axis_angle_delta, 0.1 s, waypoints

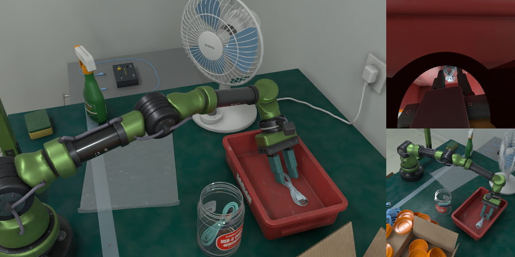R 614 45 772, 12 -58 -81, 98 20 0, 31. Camera 198 -542 1490, 21 74 -64, 96 -28 0

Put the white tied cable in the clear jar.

position: 0.0 0.0 1.9; rotation: 0.92 -0.39 0.04 0.3; gripper: 2.8
